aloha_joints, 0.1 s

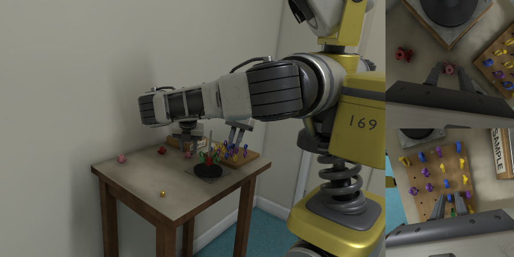R joints 93 53 -120 95 110 -51 -63, 442 -227 40, -2 34 -94, 100 6 0, 24. L joints 73 10 -92 71 -108 61 10, 523 -45 36, 20 -27 -94, -81 -59 0, 40. Torso joints 420. Base. Camera -187 648 454, 67 -67 -31, -70 -72 5
[1.271, 0.173, -1.598, 1.238, -1.886, 1.060, 0.171, 0.37, 1.617, 0.930, -2.102, 1.654, 1.912, -0.886, -1.107, 0.21, 0.420, 0.000, 0.000, 0.000]

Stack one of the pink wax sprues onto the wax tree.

[1.264, 0.171, -1.601, 1.231, -1.891, 1.053, 0.169, 0.37, 1.617, 0.930, -2.102, 1.653, 1.912, -0.887, -1.107, 0.21, 0.420, 0.000, 0.000, 0.000]
